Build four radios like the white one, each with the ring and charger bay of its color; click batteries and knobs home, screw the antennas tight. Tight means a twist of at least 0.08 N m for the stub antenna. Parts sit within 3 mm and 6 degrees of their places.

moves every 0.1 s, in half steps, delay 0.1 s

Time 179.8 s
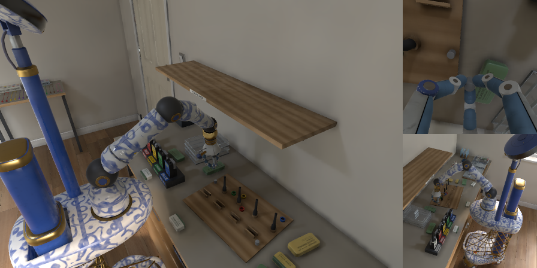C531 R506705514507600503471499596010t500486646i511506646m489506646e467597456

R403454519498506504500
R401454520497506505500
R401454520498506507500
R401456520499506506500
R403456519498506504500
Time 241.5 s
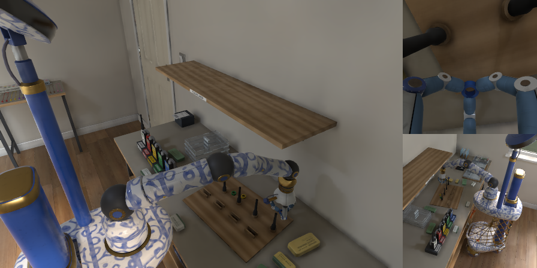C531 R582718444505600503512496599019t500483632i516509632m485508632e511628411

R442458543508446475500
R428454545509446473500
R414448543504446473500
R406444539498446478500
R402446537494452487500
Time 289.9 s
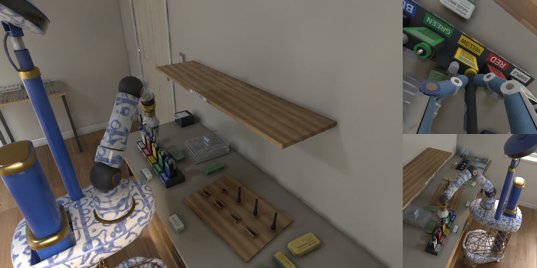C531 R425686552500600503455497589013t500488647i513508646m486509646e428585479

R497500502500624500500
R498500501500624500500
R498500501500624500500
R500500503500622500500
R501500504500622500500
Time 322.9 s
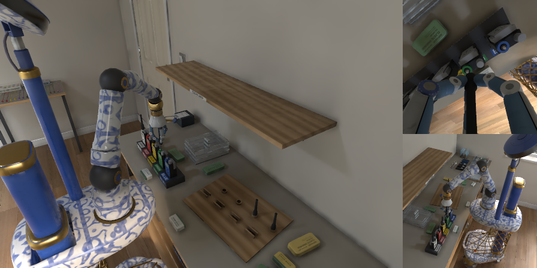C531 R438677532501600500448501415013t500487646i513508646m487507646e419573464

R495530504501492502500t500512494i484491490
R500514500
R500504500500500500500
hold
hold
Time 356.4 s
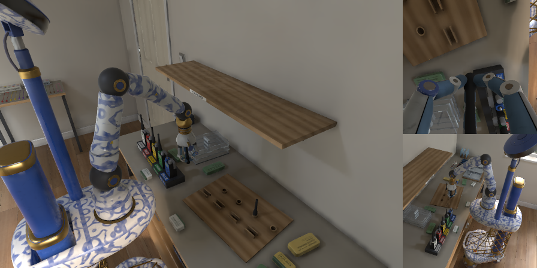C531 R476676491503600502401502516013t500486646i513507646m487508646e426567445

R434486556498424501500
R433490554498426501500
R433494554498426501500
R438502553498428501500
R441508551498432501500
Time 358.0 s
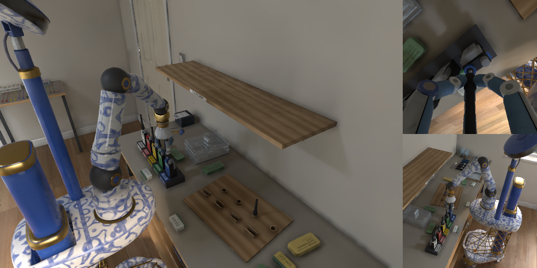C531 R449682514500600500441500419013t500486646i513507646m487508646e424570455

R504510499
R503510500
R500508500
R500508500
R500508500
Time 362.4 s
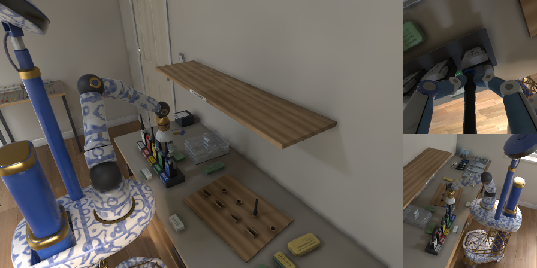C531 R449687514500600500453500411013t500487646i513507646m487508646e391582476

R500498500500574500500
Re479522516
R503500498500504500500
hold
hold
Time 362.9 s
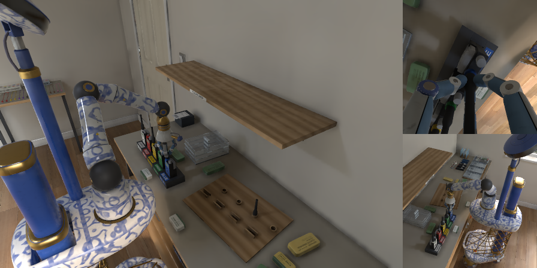C531 R449687514500600500414500449013t500487646i512507646m487508646e383590482

R500498500
Rt500510495i488492493m511492494
R500500500500502500500t500503498i496497498m504497498e494506502
Rt500499500i501500500m499500500e489512506
R500498500500498500500t500499500i501501500m499501500e488512507
R499496498499486498500t500499500i501501500m498501500e490508503
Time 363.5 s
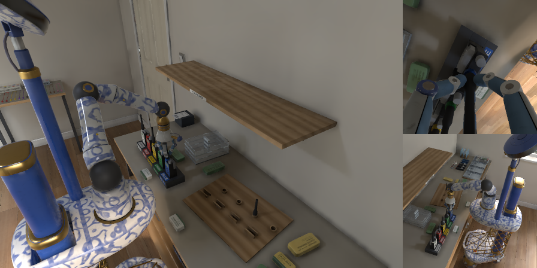C531 R449687514499600500414500449015t500485646i514507647m486508647e382591483

R499496498499448498500t500498500i501501500m498501500
R499498498500410500500t500495500i504502500m496502500
R502498499500388500500
R500500500500382500500m498501500
R500500500500380500500t500498500
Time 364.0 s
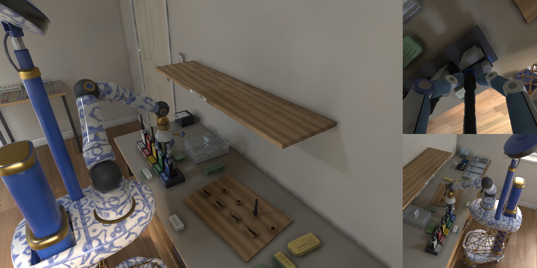C531 R449686514500600500454500411024t500480647i517510647m482510647e385587479

R502498499500380500500
R500498500500380500500
R500500500499380498500
R500500500499378498500
R500500500498378501500
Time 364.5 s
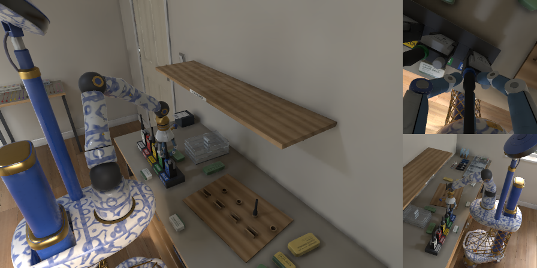C531 R449686514500600500558500418027t500479647i518510647m481511647e396578472

R500500500498380501500
R500500500500380500500e529488485
R500498500500380500500
R499498498498380501500
R502500499498380501500
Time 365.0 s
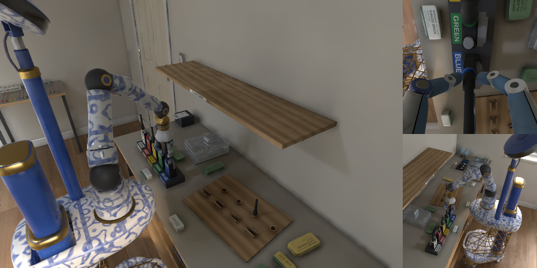C531 R449686514500600500599500514027t500479647i518510647m481511647e405574467

R500500500500380500500
R500500500500380500500
R500500500500380500500e518496491
R500500500498380501500
R499500498498378501500
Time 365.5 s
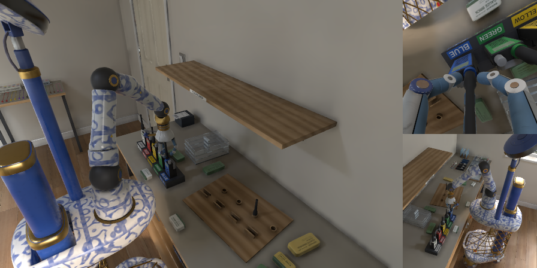C531 R449686514500600501533499594027t500479647i518510647m481511647e412572463

R502500499500378500500
R500500500500380500500
R500498500500380500500
R500498500500380500500e512498493
R502500499500380500500
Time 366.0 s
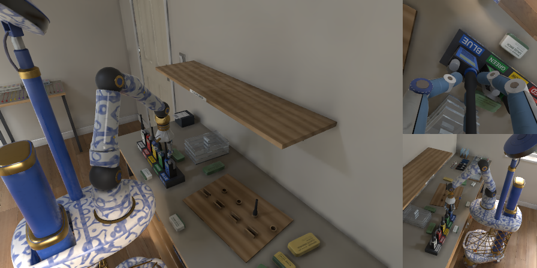C531 R449686514500600500431500573027t500479647i518510647m481511647e418571460

R499502498500378500500
R500500500500378500500
R500498500500380500500
R500498500500380500500
R500500500500388500500e509500495
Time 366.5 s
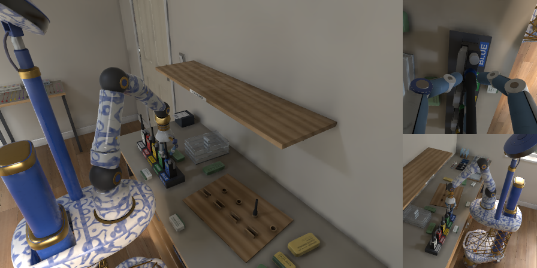C531 R449686514500600500404500472027t500479647i518510647m481511647e422571458

R500500500500428500500
R500500500500472500500
hold
hold
Rt500503500i497498500m503498500
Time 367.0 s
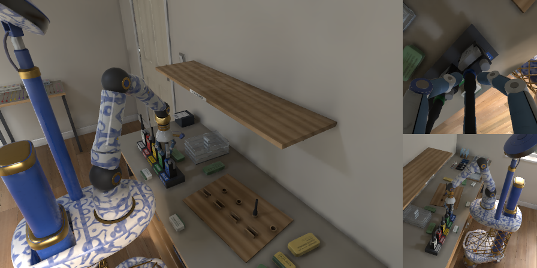C531 R449686514500600500432500426027t500479647i518510647m481511647e423571458

Rt500505500i495497500m505497500
Rt500505500
Rt500505500i495497500m505497500
Rt500505500i495497500m500500499
Rt500501500i495497499
Rt500503498i494497497m507496497
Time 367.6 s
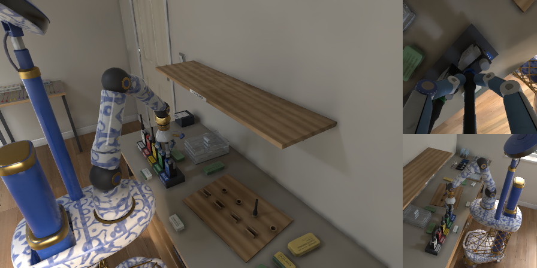C531 R449686514500600500432500427016t500485647i513507648m484509647e423571458

Rt500506496i491495494m513493494
R500500500500508500500t500508496i491495494m513493494
R500500500500548500500
R500500500500594500500m511494495
R500500500500618500500i489495494m511493494
R500500500500622500500t500509496i488495494m512492494
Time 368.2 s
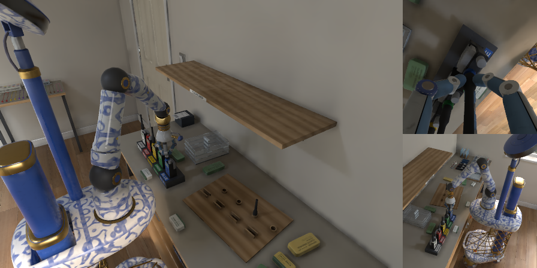C531 R449686514500600500411500453014t500485646i513506646m486508647e422571458

R500500500500622500500i486494493m513491493
R500500500500624500500t500510495i486494492m514490492
R500500500500624500500e477502510
R500500500500624500500
R500500500500624500500
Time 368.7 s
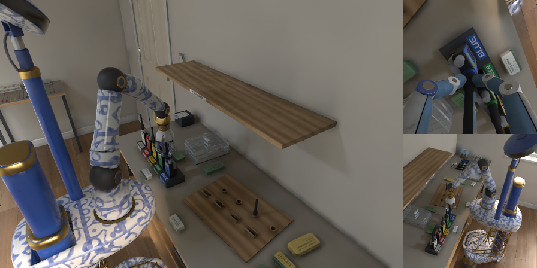C531 R449687514500600501419500559014t500485646i512506646m486508647e418571460

R500500500500622500500
R500500500500622500500
R500500500500622500500
R502500499500624500500e475504514
R500500500500624500500
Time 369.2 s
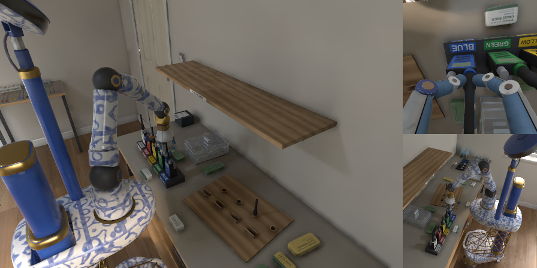C531 R449687514500600500517500599013t500485646i512506646m486508647e413572463

R500500500500622500500
R500500500502622499500
R502500499502624499500e468510514
R500500500502624499500
R500500500500622500500
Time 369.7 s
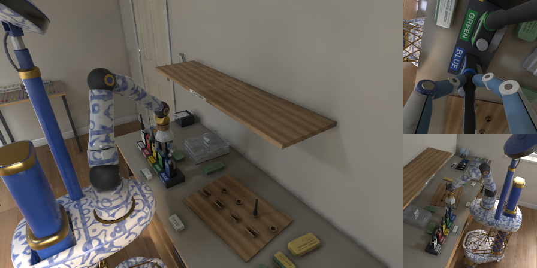C531 R449687514500600500596500528013t500485646i512506646m486508647e406574466

R500500500500622500500
R500500500502622499500
R500500500502622499500e460518523
R500500500502622499500
R500500500502624499500
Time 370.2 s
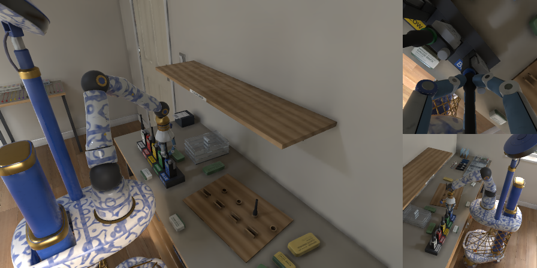C531 R449687514500600500568500426014t500485646i512506646m486508647e398577471

R500500500500624500500m513490492
R502500499500622500500
R500500500502622499500e455538530
R500500500502622499500
R500500500500622500500
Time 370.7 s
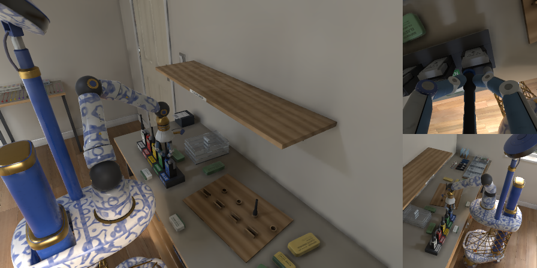C531 R449687514500600500463500407014t500485646i512506646m486508646e387585478

R500500500500614500500e457554533
R500500500500574500500
Re484522512
R502500499500504500500t500509496i488496494m511491494
Rt500507497i490497496m509492495
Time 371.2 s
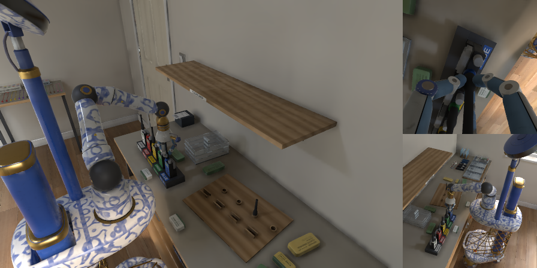C531 R449687514500600500409500459014t500485646i512506646m486507646e379595485

Rt500505498i493498497m507494497
R500500500500500500500t500502499i498499499m503498499
R500500500500502500500t500499500i501500500m500501500e495506504
R500500500500498500500m499501500e495506504
R500498500500486500500t500498499i501500499
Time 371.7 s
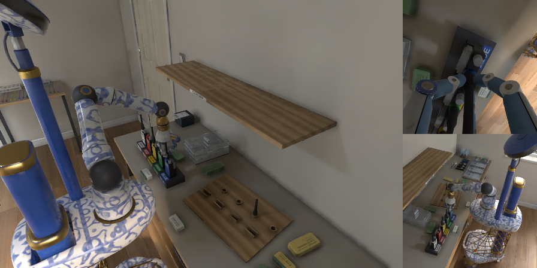C531 R449687514500600500409500459016t500484646i513507647m485508647e378596485

R502498499500450500500t500498499i502501499m498501499
R502498499500410500500t500496499i503502499m497502499
R500498500498388501500t500497501i504502500
R500500500497382500500
R500500500499378498500
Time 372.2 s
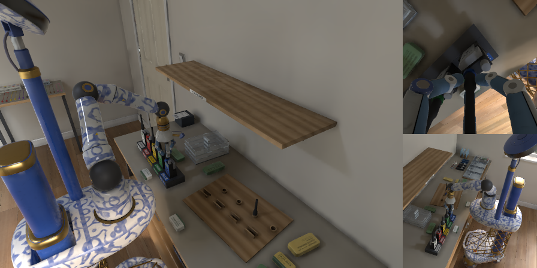C531 R449687514500600500444500417023t500480646i516509646m482510646e383590482

R500498500500378500500t500499500i501501500e535464470
R500498500500380500500
R500500500500380500500
R499500498498380501500
R500500497498380501500e538476478
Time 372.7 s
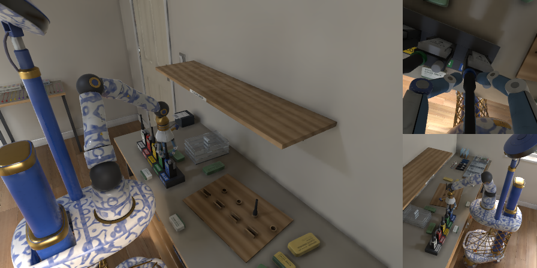C531 R449687514500600500548500412026t500479646i518510646m481510646e393580474

R500500500500378500500
R500500500500380500500
R500498500498380501500
R500498500498380501500e531488484
R500500500500380500500
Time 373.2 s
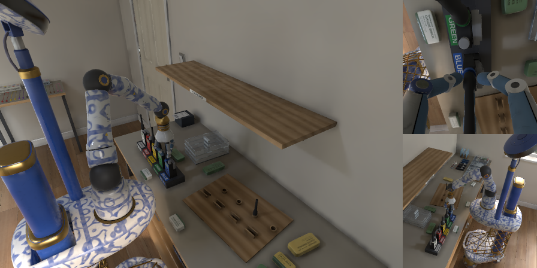C531 R449687514500600500600500503027t500479646i518511646m481510646e403575468

R500500500500378500500
R502500499498378501500
R502500499498380501500e523496490
R500500500500380500500
R498500501500380500500
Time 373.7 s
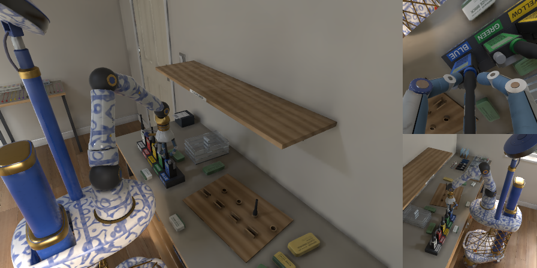C531 R449687514500600500543500590027t500479646i518511646m481510646e410573464

R500500500500380500500
R502500499498378501500
R500498497498380501500
R500498500500380500500e512498493
R500500500500380500500
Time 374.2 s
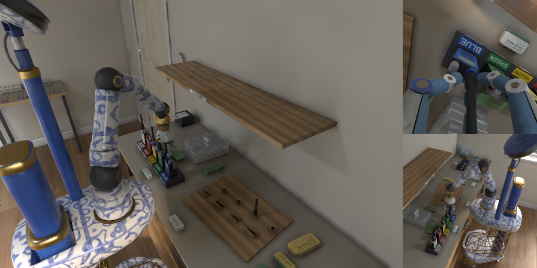C531 R449687514500600500440500580027t500479646i518511646m481510646e416571461

R500500500500380500500
R500500500500378500500
R499500498500378500500
R499500498500380500500
R500500500500388500500
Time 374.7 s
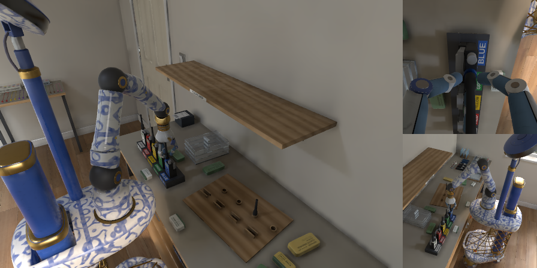C531 R449687514500600500402500482027t500479646i518511646m481510646e420571459

R500500500500428500500
R500500500500472500500e497500502
hold
hold
Rt500502500i498499500m502499500
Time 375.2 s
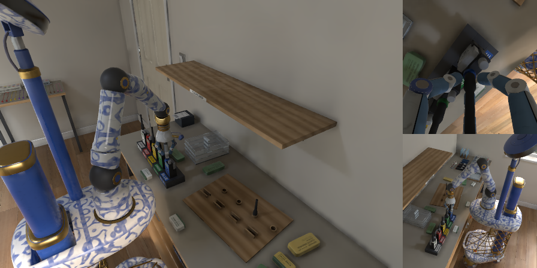C531 R449687514500600500425500434027t500479646i518511646m481510646e422571459

Rt500505500i497498500m504498500
Ri497498500
Rt500505500i496498500m504498500
Rt500505500i496498500m504498500
Rt500505500i496498500m500501500
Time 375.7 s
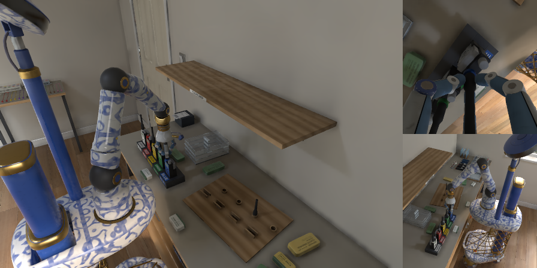C531 R449687514500600500424500434018t500484647i515508646m485509647e422571459

Rt500499500i499499500
Rt500504498i495497497m506496497
Rt500507496i491495495m511493495
Rt500508496i491495495m511493495
R500498500500508500500
R500498500500548500500
R500500500500592500500
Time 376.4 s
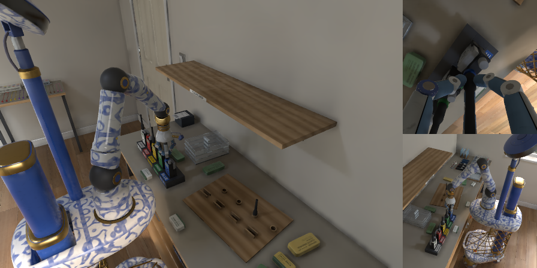C531 R449687514500600500423500436014t500486646i513507646m486508646e422571459

R500500500500616500500t500508496i491495495
R500500500500620500500t500509496i489495494m510492494
R500500500500620500500t500510495i487494493m511491493
R500500500500622500500m512491493
R500500500500622500500e476502511
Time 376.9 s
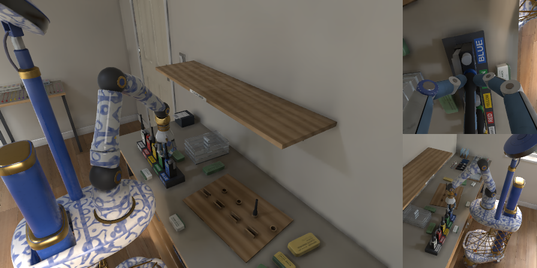C531 R449687514500600500404500527014t500486646i513507646m487508646e419571460

R500498500500622500500
R500500500500622500500
R502500499500620500500
R500500500500620500500
R500500500500622500500e474506512
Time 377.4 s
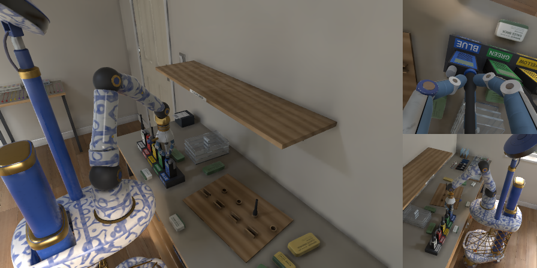C531 R449687514500600500481500598014t500486646i513507646m487508646e414572463

R500500500500622500500
R500500500502620499500i486495493m511490493
R500500500502620499500
R500500500500620500500
R502500499500622500500e466512521
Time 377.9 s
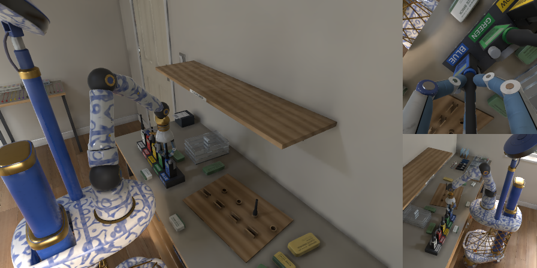C531 R449687514500600500578500562013t500486646i513507646m487508646e407573466

R502500499500622500500
R500500500502620499500
R500500500502620499500
R500500500500622500500
R500500500500620500500e458526527
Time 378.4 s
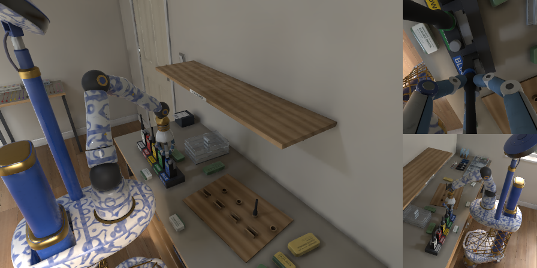C531 R449687514500600500591500458013t500486646i513507646m487508646e399577471

R500500500500620500500
R500500500502616499500
R500500500502594499500
R500500500500570500500
R502500499500558500500t500508496i488497494m508490495
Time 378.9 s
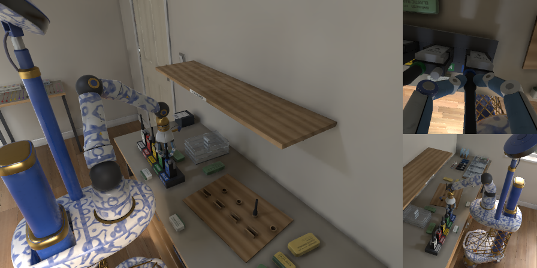C531 R449687514500600501512500401013t500486646i513507646m487508646e389583477

R502500499500556500500t500507497i489498495m506490496e477522516
R500500500500556500500t500509496i487498494m507489495
R500500500500554500500t500510495i485498493m508488493
R500500500500540500500m509486493
R500500500500528500500i485500494
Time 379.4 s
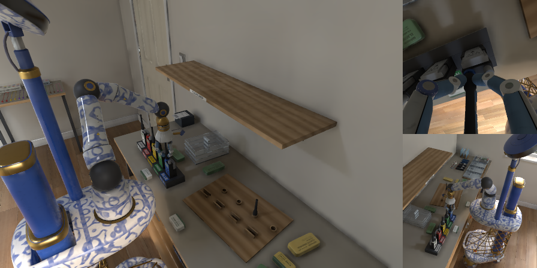C531 R449687514500600500462500408013t500486646i513505645m488510646e384588481

R500500500500520500500i486501494m508484493
R500500500500518500500
R500500500500500500500
Ri485503494m508483492
hold
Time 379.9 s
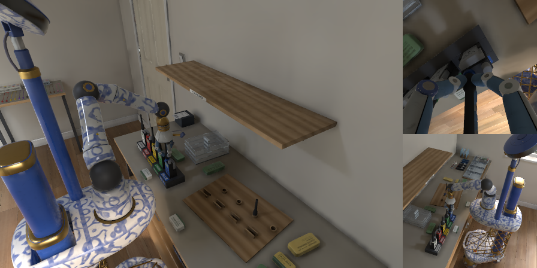C531 R449687514500600500448500415013t500486646i513504645m488510646e383590482

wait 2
Ri487501495m509485493
R500500500500502500500t500505498i494500498m505494497
Rt500499500i501500500m500500501
Rm499500500
R500496500500500500500t500498500i501501500m498500500
R500482500t500498500i501502500m498500500
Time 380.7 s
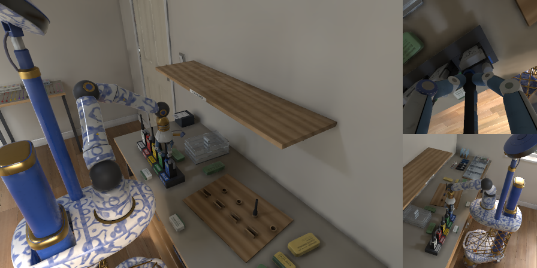C531 R449687514500600500449500414016t500484646i514505646m487511647e383589482

R500462500t500497500i502503500m497501500
R500442500t500494500i506505500m494502500
R500428500m495501500
R499422498t500496500i504504501
R502424499m499499500
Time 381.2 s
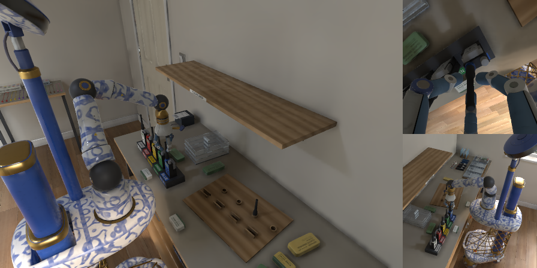C531 R449676514500600500449500414027t500479646i519509646m481513647e382585477

R508436494500496500500t500499500
R517452489500490500500
R533468477499482498500
R553482464500472497500
R573498451500462497500
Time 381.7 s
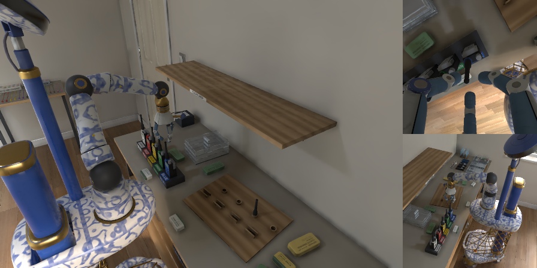C531 R452661511501600501455501411031t500477646i520511647m480512647e384580470

R586510441501456494500
R591518437501454494500
R591522437501454494500
R591526437499454493500
R592530439500454490500
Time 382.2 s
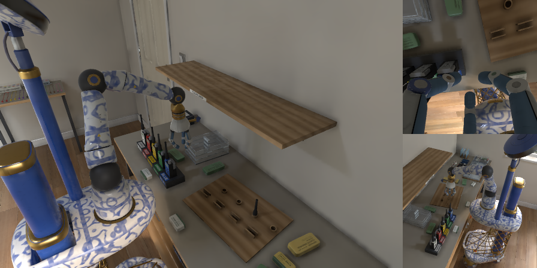C531 R474664497503600503492503400031t500477646i520511647m480512647e401574466

R592530439500454490500
R591530437500454490500e570506502
R589530439500454490500e570510502
R589530439500454490500e574512498
R589530439499454488500e576512494
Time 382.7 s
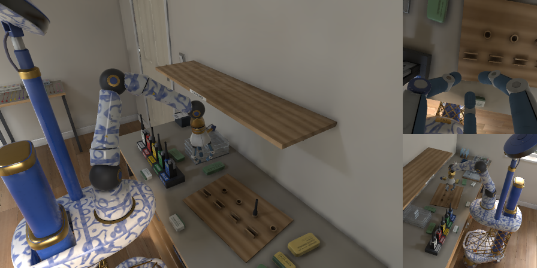C531 R498672481509599506534502406031t500477646i520511647m480512647e420574466

R591530437500454487500e578516490
R589532439499454486500
R590532440499454486500
R589532441498454484500
R589532439498454484500
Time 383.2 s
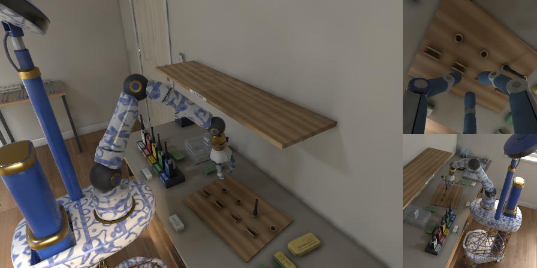C531 R522680465516598510569496428031t500477646i520511647m480512647e441579463

R590534440498456481500
R589536441498458481500
R582534449495460484500
R572532459494466489500
R553530474497476492500e547538486
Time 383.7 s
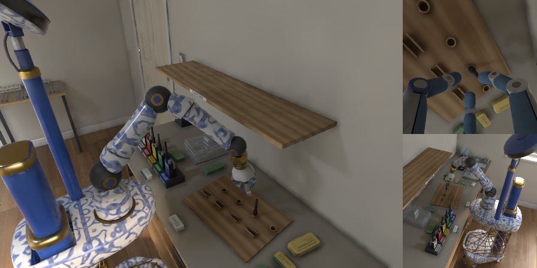C531 R545689450525596516590483459031t500477646i520511647m480512647e461587453

R532526486498486497500e529528495
R513514497498494497500
hold
hold
R498500501
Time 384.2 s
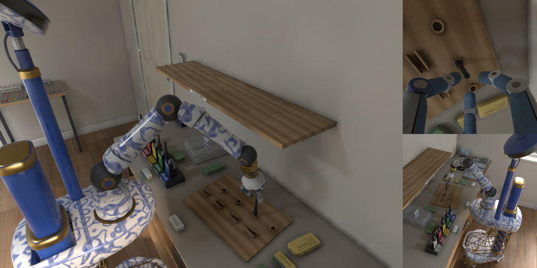C531 R553694446526595516593479471031t500477646i520511647m480512647e468594451

R497500500
R484498499495496504500
R470500500493492508500
R462508507489488511500
R463520511487488515500
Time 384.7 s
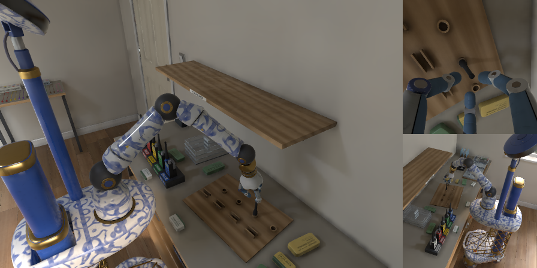C531 R550694446524596515595481474031t500477646i520511647m480512647e467592452

R473536514486494518500
R483550513487500523500
R492554509488504520500
R499550506489506516500
R517544499493508511500
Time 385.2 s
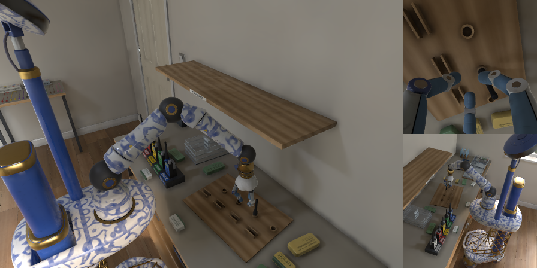C531 R543704448507600504598494480031t500477646i520511647m480512647e470600459

R535540493498508507500
R545540490498506504500
R545540490500506503500
R535538493
R521532494
